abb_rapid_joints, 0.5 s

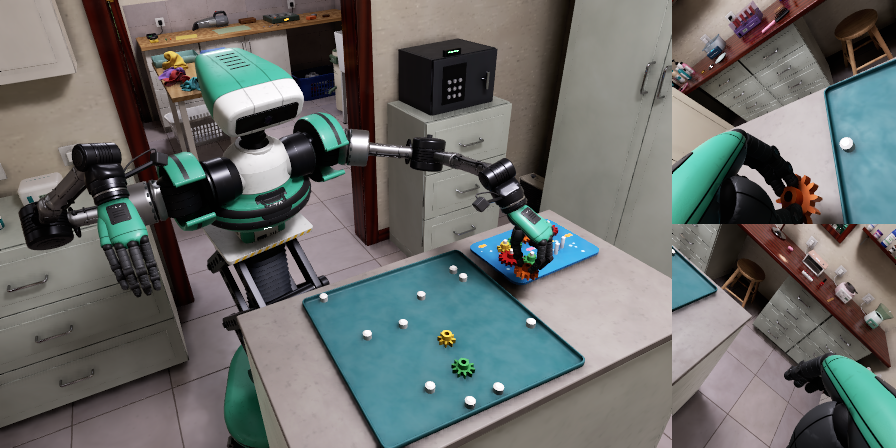R joints 105 100 -51 126 -84 95 -149, 359 -381 1148, 0 0 -100, 100 -8 0, 96, tips 15 -12 123, 21 106 124, 4 106 125, -13 107 122, -28 104 102. L joints 83 55 -60 80 58 -72 33, 659 367 970, 1 0 -100, -98 -20 -1, 13, tips 16 -31 124, 24 -60 125, 7 -59 126, -10 -42 57, -22 -42 52. Torso joints 211. Base. Camera 1177 -467 1665, -72 45 -52, 57 82 -7
T_ROB_R: MoveAbsJ [104.7,100.2,-50.8,125.8,-83.7,95.0,-148.8], vmax, fine, tool0;
T_ROB_R: g_MoveTo 96.0;
T_ROB_R: Set_thumb [14.9,-12.0,123.1];
T_ROB_R: Set_index [21.1,105.7,124.2];
T_ROB_R: Set_middle [3.9,106.3,125.3];
T_ROB_R: Set_ring [-12.5,106.7,121.6];
T_ROB_R: Set_little [-28.1,104.4,102.2];
T_ROB_L: MoveAbsJ [83.4,55.2,-60.3,79.8,58.0,-72.0,32.7], vmax, fine, tool0;
T_ROB_L: g_MoveTo 13.4;
T_ROB_L: Set_thumb [15.7,-31.4,124.1];
T_ROB_L: Set_index [24.1,-60.1,125.2];
T_ROB_L: Set_middle [6.6,-59.4,125.6];
T_ROB_L: Set_ring [-10.1,-42.1,57.2];
T_ROB_L: Set_little [-21.8,-41.6,51.9];
Set_torso [211.2];
Set_base [0.0,0.0,0.0];

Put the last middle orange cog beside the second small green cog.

T_ROB_L: MoveAbsJ [77.3,69.3,-54.3,77.1,71.6,-65.8,12.0], vmax, fine, tool0;
T_ROB_L: g_MoveTo 0.0;
T_ROB_L: Set_thumb [15.7,-39.4,122.1];
T_ROB_L: Set_index [23.7,-57.0,124.1];
T_ROB_L: Set_middle [6.5,-55.6,124.2];
T_ROB_L: Set_ring [-10.6,-42.5,56.8];
T_ROB_L: Set_little [-21.5,-41.5,51.8];
Set_base [0.1,-0.1,0.0];
